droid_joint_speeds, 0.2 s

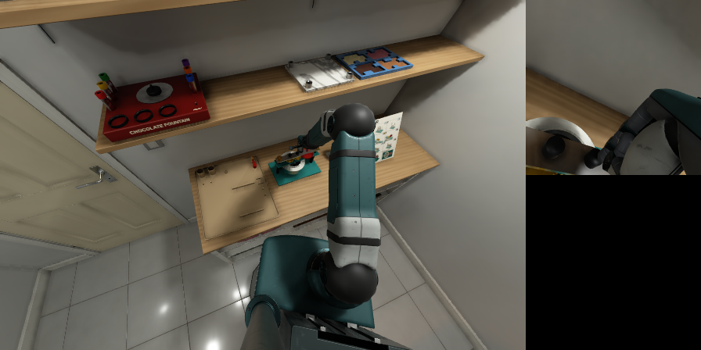R joints -7 55 94 -7 0, 682 89 185, 1 1 -100, 99 11 1, 0, tips 21 44 81, 18 45 123, 6 44 75. Torso joints 886. Base. Head 10 58. Camera 6 184 963, 52 9 -85, 17 -99 0

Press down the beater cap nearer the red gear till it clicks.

[0.00, 0.06, -0.03, -0.03, 0.00, 1.00, 0.000, 0.000, 0.000, 0.000, 0.000, 0.000, 0.000, 0.000, 0.000, -0.001, 0.000, 0.000, 0.00, 0.00, 0.00]
